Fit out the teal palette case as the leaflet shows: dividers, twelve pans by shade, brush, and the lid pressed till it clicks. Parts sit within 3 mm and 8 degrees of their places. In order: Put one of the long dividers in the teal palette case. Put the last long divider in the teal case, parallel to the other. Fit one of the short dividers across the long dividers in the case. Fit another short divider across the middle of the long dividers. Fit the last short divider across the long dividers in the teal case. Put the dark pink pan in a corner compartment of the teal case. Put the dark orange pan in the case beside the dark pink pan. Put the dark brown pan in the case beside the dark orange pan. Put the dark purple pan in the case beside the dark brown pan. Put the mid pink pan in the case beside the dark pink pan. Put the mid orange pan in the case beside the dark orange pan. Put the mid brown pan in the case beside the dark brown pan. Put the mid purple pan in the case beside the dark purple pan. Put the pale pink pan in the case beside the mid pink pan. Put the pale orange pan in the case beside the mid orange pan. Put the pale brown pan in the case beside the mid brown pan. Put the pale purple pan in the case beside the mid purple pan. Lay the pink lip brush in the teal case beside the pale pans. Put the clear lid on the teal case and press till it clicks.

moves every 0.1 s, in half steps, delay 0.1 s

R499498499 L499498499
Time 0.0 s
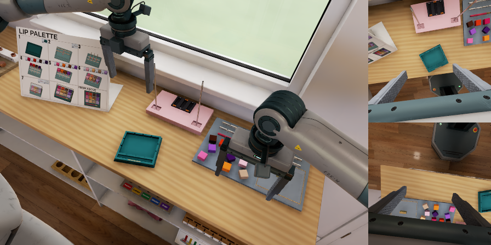C549 R549645320500600500411500546128e605590258 L467627395500600500589500454128e383572389

B504502500
B515505502
B527510503
B535513504
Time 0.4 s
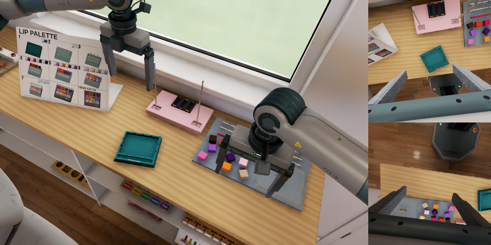C549 R549644324500600501411500546128e605590261 L467626398500600501589500454128e383572392

B535513503
B527510503
L495492487 B513505502
hold
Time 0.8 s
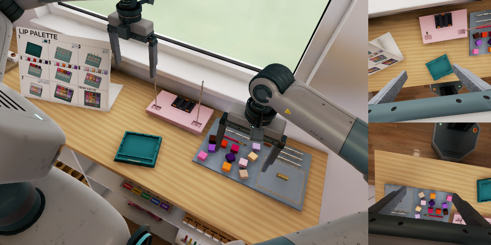C549 R550646342500600499411500545128e607591278 L468629415500600499589500455128e383572406

hold
hold
hold
hold
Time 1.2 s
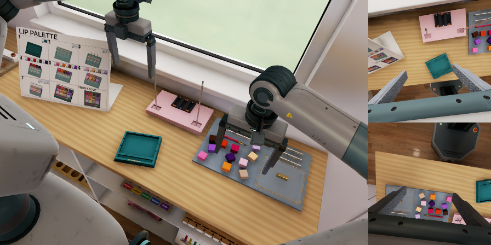C549 R550645338500600500411500545128e607590278 L467627412500600500589500455128e383571406

hold
hold
hold
hold
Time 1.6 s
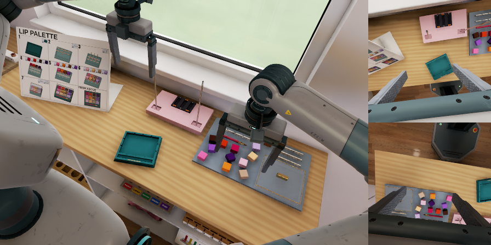C549 R550645340500600500411500545128e607590278 L467627413500600500589500455128e383572406

hold
hold
hold
R500502506500504500474 L487498505
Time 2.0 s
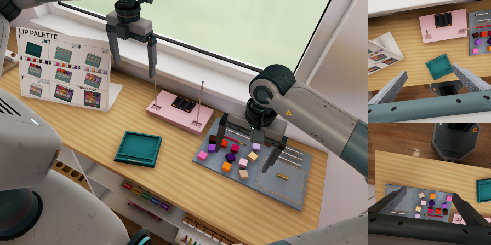C549 R550645340500600500411500545128e607590278 L467627413500600500589500455128e383572406

R505508515500510500460 L473498513
R508516532500520500460 L449498531
R511524549501530499460 L426498546
R513530562501538499470 L405498559
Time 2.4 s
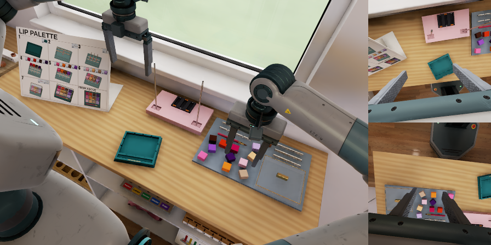C549 R551647344500600500415500553048e606592281 L461627417500600500589500455128e377574406

R513536570501544499479 L394498568e420522488
R515538575500546500500 L389498571e419522484
R513538576500546500493 L387498570e423520482
R513538576501546499500 L387500570e429524482
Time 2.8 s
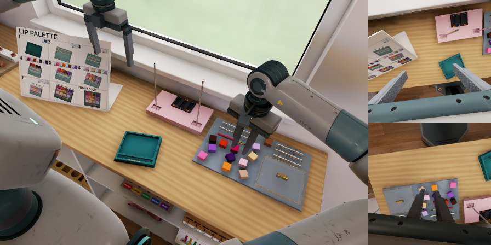C549 R553653355500600499429500571020e605594287 L445627428500600500589499455128e367576404

R513538576501546499500 L389500571e437520482
R512538577501546499500 L387500570
R512538577501546499500 L389498571
R513538576503546500500 L393498567
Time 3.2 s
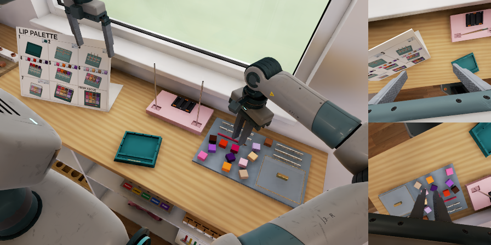C549 R556660370500600499453501589020e601597298 L424627441500600499589499455128e352581400

R513538576503546500497e476514552 L404498561
R513538576503546500500 L425498547
R515538575501546499500 L447496533
R516538576501546499500 L471498516
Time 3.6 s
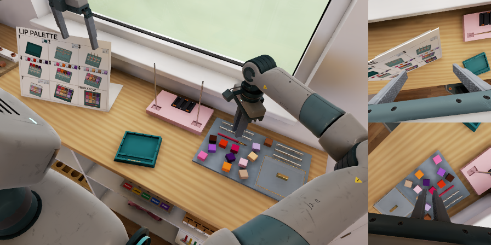C549 R558666381500600499475501597017e598599305 L411628450500600499589499455128e348583398

R518538574501546499500 L487496505
R520538574501546499500
R522538573503546500500 L500496497
R525538573503544500500
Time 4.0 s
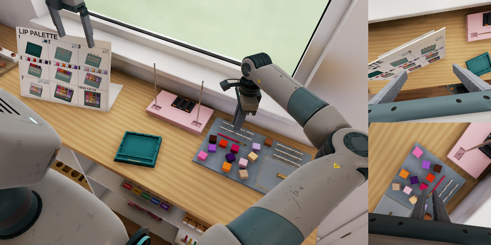C549 R561673394500600499502501600017e592602314 L409628451500600500589500455128e346584398

R528536573504544498500
R536540570503544497500
R541544564501544499500
R543556554501540499500
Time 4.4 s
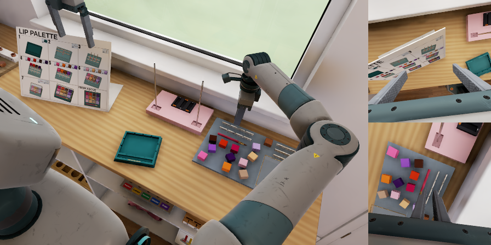C549 R566681408500600499531501595017e584607325 L409628451500600500589500455128e346584398

R537568543501532499500
R526566528501520499500
R515554514
R507532504503504500500
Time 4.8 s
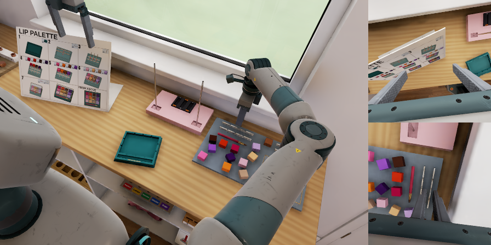C549 R571690414500600499544501590017e580613329 L409628452500600500589500455128e346584398

hold
hold
R500498497501500499500
hold
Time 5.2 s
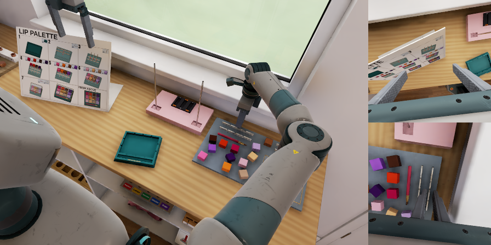C549 R571693414500600500545500589017e580615330 L409627451500600500589500455128e346584398

R500498497
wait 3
R503496494 L503496494
R501496493 L503494494
hold
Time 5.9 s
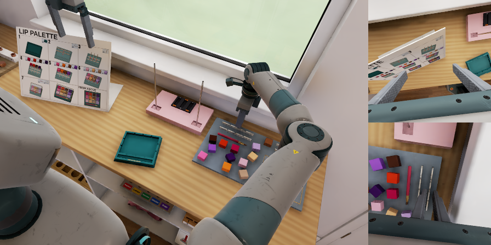C549 R571693414500600500545500589017e580615329 L409627451500600500589500455128e346584398

hold
hold
R500508497
R501518499 L501498496
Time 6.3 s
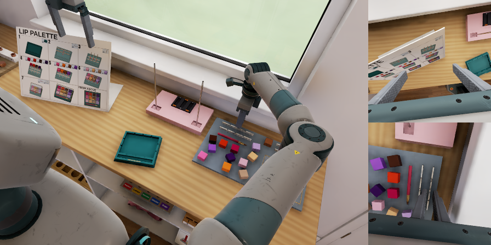C549 R571693414500600500545500589017e580615329 L409627451500600500589500455128e347584398

R500530497
R501536499
R500532497
R500524497
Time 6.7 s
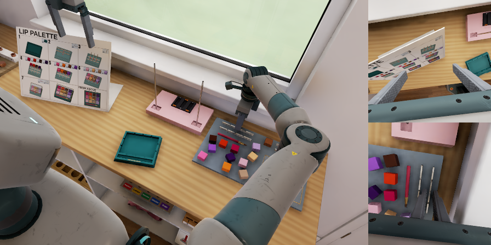C549 R572699414500600500545500589017e579618330 L409627451500600500589500455128e346584398

R499512499
hold
hold
hold
R500500497500500500483
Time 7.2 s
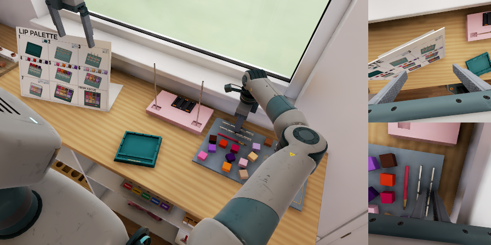C549 R571701414500600500545500589017e579619330 L409627451500600500589500455128e346584398

hold
hold
hold
hold
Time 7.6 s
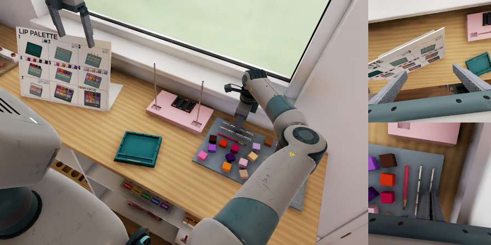C549 R571701414500600500545500589003e579619330 L409627451500600500589500455128e346584398

hold
R500484497
R500464494
R492432485
R482410467501498501500
R463412437500496500500
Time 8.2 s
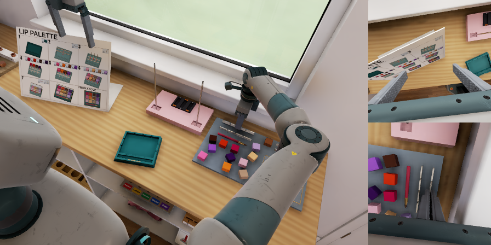C549 R571696414501600500545500589003e580616329 L409627451500600500589500455128e346584398

R448428409499494501500e552452442 Le507500504
R433454390499492501500
R424474379499492501500 L500498497
R412488381497490503500
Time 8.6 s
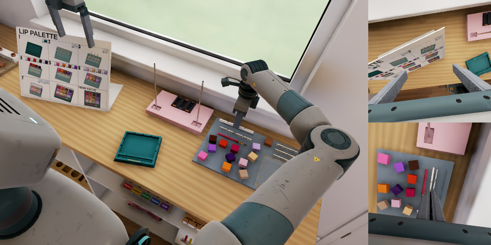C549 R562683399501600501542498591003e591607317 L409627451500600500589500455128e346584398

R404496390497490503500
R387498413497490503500
R374498438499488501500
R363498473497488500500
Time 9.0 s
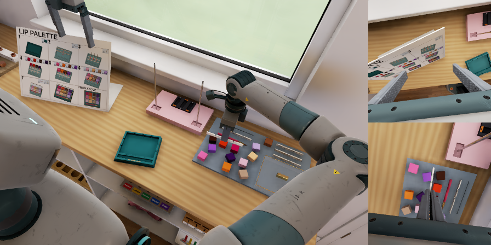C549 R548682384501600501537499593003e594607312 L409627451500600500589500455128e346584398

R359498501497488500500e440498581
R356498521499488501500e423496593
R357498529500488503500
R358500531501488501500
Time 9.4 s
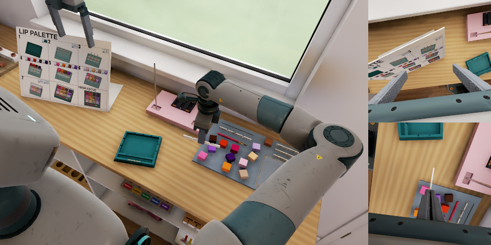C549 R525682382501600500531500595003e586606323 L409627451500600500589500455128e346583398

R359496529501490501500
R358498525500488500500
R358502520501488501500
R360506517501488501500
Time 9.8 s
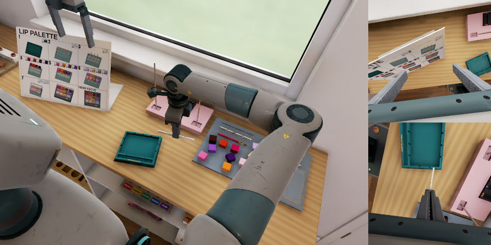C549 R502682387501600500524500597003e570606338 L409627451500600500589500455128e347584398

R366512514501490501500
R379526512501490501500
R398540509501492501500
R432548505501494501500
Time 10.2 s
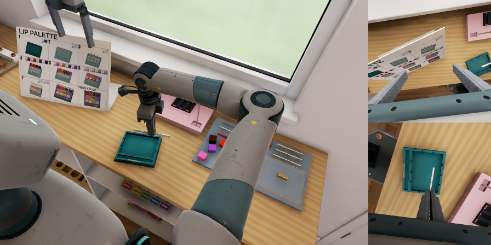C549 R479684390501600499518500598003e553608349 L409627451500600500589500455128e347584398

R463546501
R487532499
hold
hold
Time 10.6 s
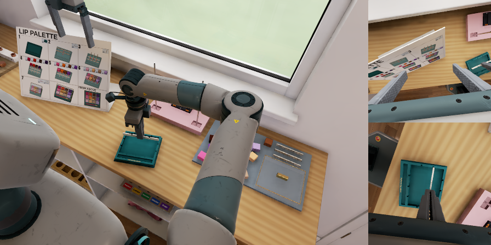C549 R470692391500600500516500599003e545614353 L409627451500600500589500455128e347584398

hold
R500498497
hold
R500502497
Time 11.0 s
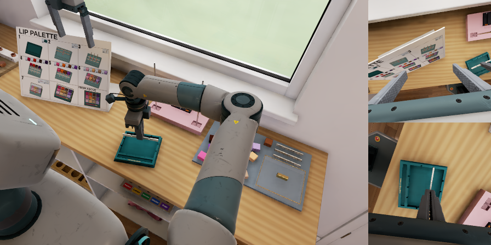C549 R470693391500600500516500599003e545614353 L409627451500600500589500455128e347584398

R500510497
R500518497
R499522499
R499520499
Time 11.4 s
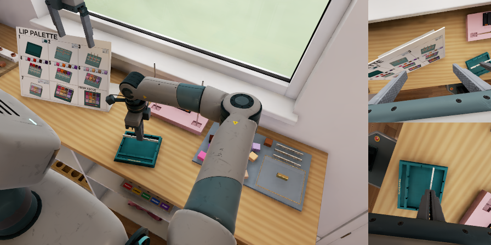C549 R470695391500600500516500599003e545615353 L409627451500600500589500455128e347584398

hold
R501504499
hold
hold
R503498497500498500500
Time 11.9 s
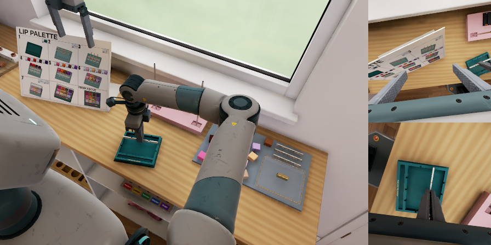C549 R470697391500600500516500599003e544617353 L409627451500600500589500455128e347584398

R503500497
R503504497
R501506499
R501508499
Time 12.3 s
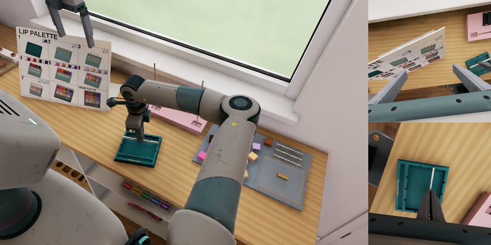C549 R470698391500600500515500599003e545617353 L409627451500600500589500455128e347584398

R501508499
hold
hold
hold
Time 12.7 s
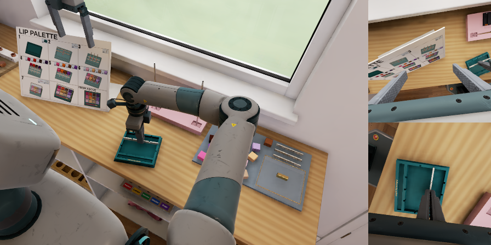C549 R470699391500600500515500599003e544618353 L409627451500600500589500455128e347584398

hold
R500502497
R500506497
R500510497
R500510497
hold
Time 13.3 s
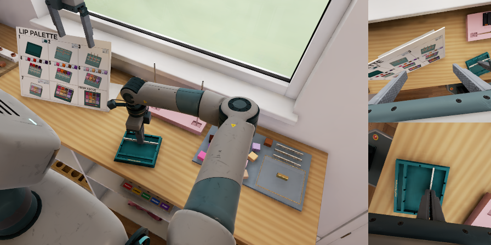C549 R470700391500600500515500599003e544619353 L409627451500600500589500455128e347584398

R503502497500500500515
hold
hold
hold
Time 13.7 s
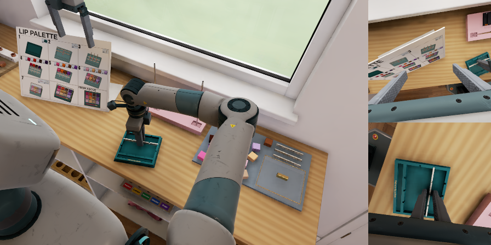C549 R470701391500600500515500599018e544619353 L409627451500600500589500455128e347584398

R500496497
R500484497
R503466497
R514438497
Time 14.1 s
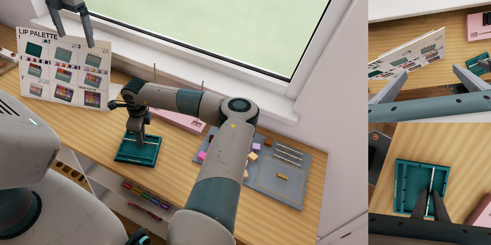C549 R470700391500600500515500599018e544619353 L409627451500600500589500455128e347584398

R530418495500502500500e527444489 Le504502504
R562416490500506500500
R594430485500510500500
R618454483500512500500
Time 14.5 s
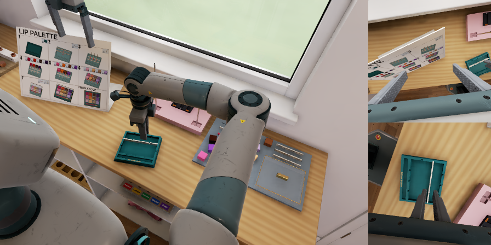C549 R478687390500600500517500598018e552609349 L409627451500600500589500455128e347584398

R631472481500512500500
R637486478500512500500
R637492475500512500500
R636496472499512499500
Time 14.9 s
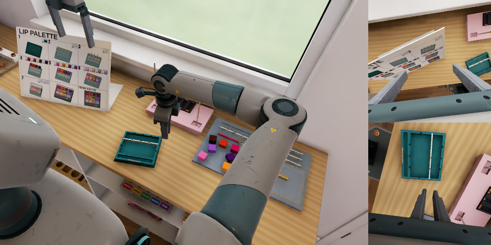C549 R498683388500600500523500597018e566607341 L409627451500600500589500455128e347584398

R635498468499512499500
R636498464499512499500
R635498459500512500500e581494411
R635498462500512500500e574496413 Le503496500
